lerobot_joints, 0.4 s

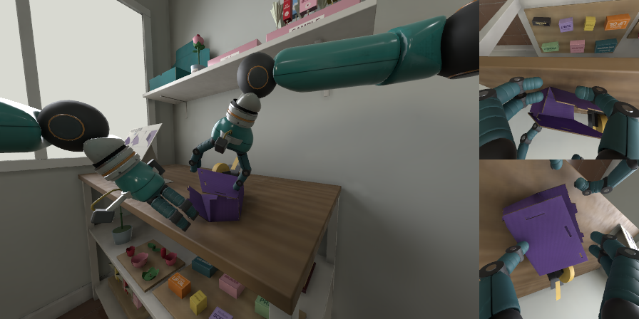R joints 113 52 -78 105 70 -61 10, 581 6 100, 45 33 -83, 15 89 43, 96, tips 0 -57 146, 12 56 147, -12 56 147. L joints 77 65 -55 117 -111 52 109, 522 75 19, 33 -53 -78, 78 61 -9, 44, tips 0 31 129, 12 -30 131, -12 -30 131. Torso joints 388. Base. Camera 186 -9 177, 99 -10 -10, -10 -99 0
{"right_j1.pos": 112.5, "right_j2.pos": 52.1, "right_j3.pos": -78.5, "right_j4.pos": 104.9, "right_j5.pos": 69.6, "right_j6.pos": -60.8, "right_j7.pos": 10.1, "right_grip.pos": 76, "right_thumb_x.pos": 0.0, "right_thumb_y.pos": -57.2, "right_thumb_z.pos": 145.8, "right_index_x.pos": 11.5, "right_index_y.pos": 55.7, "right_index_z.pos": 146.8, "right_middle_x.pos": -11.5, "right_middle_y.pos": 55.7, "right_middle_z.pos": 146.8, "left_j1.pos": 76.7, "left_j2.pos": 65.2, "left_j3.pos": -55.0, "left_j4.pos": 117.2, "left_j5.pos": -111.1, "left_j6.pos": 52.3, "left_j7.pos": 109.4, "left_grip.pos": 35, "left_thumb_x.pos": 0.0, "left_thumb_y.pos": 31.2, "left_thumb_z.pos": 129.3, "left_index_x.pos": 11.5, "left_index_y.pos": -30.3, "left_index_z.pos": 130.5, "left_middle_x.pos": -11.5, "left_middle_y.pos": -30.1, "left_middle_z.pos": 130.7, "t1.pos": 388.0, "forward.pos": 0.0, "left.pos": 0.0, "turn_left.pos": 0.0}

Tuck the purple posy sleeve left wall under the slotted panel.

{"right_j1.pos": 111.5, "right_j2.pos": 52.4, "right_j3.pos": -78.7, "right_j4.pos": 105.0, "right_j5.pos": 68.9, "right_j6.pos": -59.5, "right_j7.pos": 10.0, "right_grip.pos": 83, "right_thumb_x.pos": 0.0, "right_thumb_y.pos": -66.2, "right_thumb_z.pos": 143.8, "right_index_x.pos": 11.5, "right_index_y.pos": 56.0, "right_index_z.pos": 146.7, "right_middle_x.pos": -11.5, "right_middle_y.pos": 56.0, "right_middle_z.pos": 146.7, "left_j1.pos": 78.4, "left_j2.pos": 59.2, "left_j3.pos": -56.1, "left_j4.pos": 113.7, "left_j5.pos": -114.7, "left_j6.pos": 54.1, "left_j7.pos": 111.8, "left_grip.pos": 36, "left_thumb_x.pos": 0.0, "left_thumb_y.pos": 30.9, "left_thumb_z.pos": 129.9, "left_index_x.pos": 11.5, "left_index_y.pos": -30.7, "left_index_z.pos": 131.1, "left_middle_x.pos": -11.5, "left_middle_y.pos": -30.1, "left_middle_z.pos": 130.6, "t1.pos": 387.6, "forward.pos": 0.1, "left.pos": 0.2, "turn_left.pos": 0.0}
